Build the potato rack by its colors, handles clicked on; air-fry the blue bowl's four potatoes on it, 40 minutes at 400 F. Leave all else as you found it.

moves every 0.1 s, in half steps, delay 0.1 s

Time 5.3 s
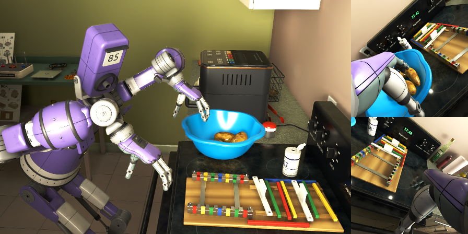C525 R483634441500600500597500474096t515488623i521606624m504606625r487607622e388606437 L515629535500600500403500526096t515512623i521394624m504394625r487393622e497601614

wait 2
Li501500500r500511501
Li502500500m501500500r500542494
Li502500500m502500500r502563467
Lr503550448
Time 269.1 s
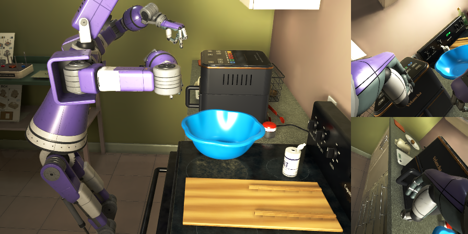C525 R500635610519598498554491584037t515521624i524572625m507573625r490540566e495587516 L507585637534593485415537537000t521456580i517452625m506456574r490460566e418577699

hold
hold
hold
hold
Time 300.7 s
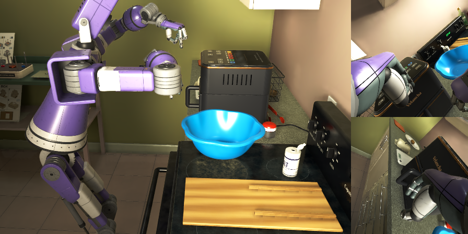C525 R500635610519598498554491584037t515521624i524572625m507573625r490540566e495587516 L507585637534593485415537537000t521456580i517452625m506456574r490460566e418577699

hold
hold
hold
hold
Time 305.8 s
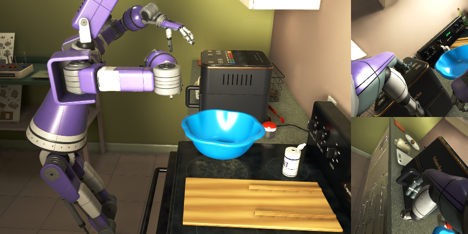C525 R500635610519598498554491584037t515521624i524572625m507573625r490540566e495587516 L507585637534593485415537537096t515511623i521396625m504397626r488400623e418577699

Lt500501500
hold
hold
hold
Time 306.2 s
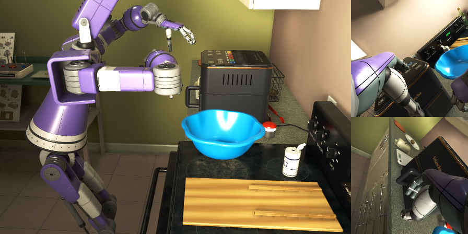C525 R500635610519598498554491584037t515521624i524572625m507573625r490540566e495587516 L507585637534593485415537537096t515513623i521396625m504394625r488393622e418577699

hold
hold
hold
hold
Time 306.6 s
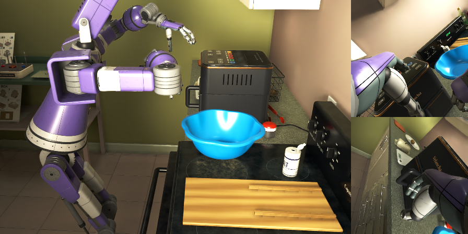C525 R500635610519598498554491584037t515521624i524572625m507573625r490540566e495587516 L507585637534593485415537537096t515512623i521396625m504394625r488393622e418577699

hold
hold
hold
hold
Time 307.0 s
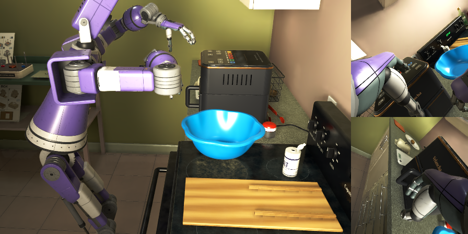C525 R500635610519598498554491584037t515521624i524572625m507573625r490540566e495587516 L507585637534593485415537537096t515512623i521396625m504394625r488393622e418577699

hold
hold
hold
hold
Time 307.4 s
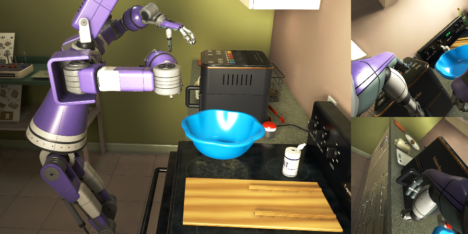C525 R500635610519598498554491584037t515521624i524572625m507573625r490540566e495587516 L507585637534593485415537537096t515512623i521396625m504394625r488393622e418577699

hold
hold
hold
hold
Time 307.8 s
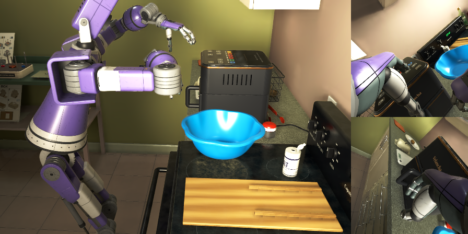C525 R500635610519598498554491584037t515521624i524572625m507573625r490540566e495587516 L507585637534593485415537537096t515512623i521396625m504394625r488393622e418577699

done
